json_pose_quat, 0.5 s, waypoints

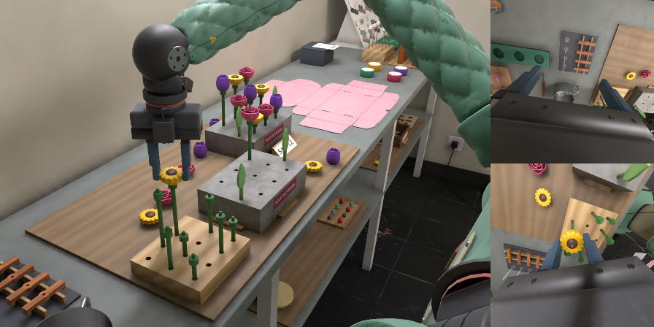R 611 122 173, 0 0 -100, -82 -57 0, 40. L 767 418 279, 0 0 -100, 0 -100 0, 110. Camera 102 621 565, 51 -72 -47, -82 -58 0
{"right": {"position": [0.611, 0.122, 0.173], "rotation": [0.000, -0.885, 0.466, -0.001], "gripper": 0.040}, "left": {"position": [0.767, 0.418, 0.279], "rotation": [0.000, 1.000, 0.000, -0.001], "gripper": 0.110}}

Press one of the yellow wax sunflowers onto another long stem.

{"right": {"position": [0.614, 0.082, 0.233], "rotation": [0.001, -0.863, 0.506, 0.000], "gripper": 0.035}, "left": {"position": [0.766, 0.418, 0.280]}}
